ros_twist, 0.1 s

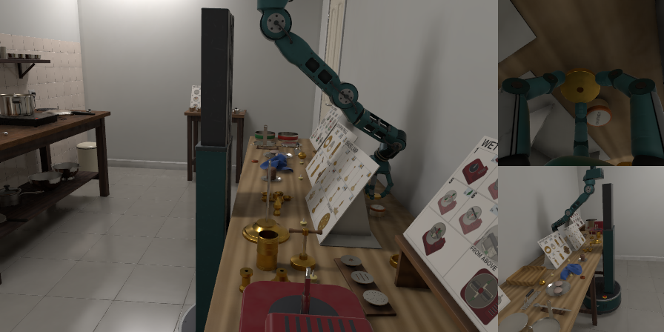R 512 73 53, 0 -1 -100, 53 -85 1, 48, tips 0 -33 152, 27 15 151, -29 17 152. Base. Camera 70 -1359 535, -4 96 -26, 100 6 4

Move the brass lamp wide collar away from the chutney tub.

twist: {linear: {x: 0.000, y: 0.000, z: 0.000}, angular: {x: 0.00, y: 0.00, z: 0.00}}
gripper: {position: 0.033}
thumb: {thumb_x: 0.000, thumb_y: 0.000, thumb_z: 0.000}
index: {index_x: 0.000, index_y: 0.000, index_z: 0.000}
middle: {middle_x: -0.004, middle_y: -0.016, middle_z: -0.006}
cmd_vel: {linear: {x: 0.000, y: 0.000}, angular: {z: 0.00}}
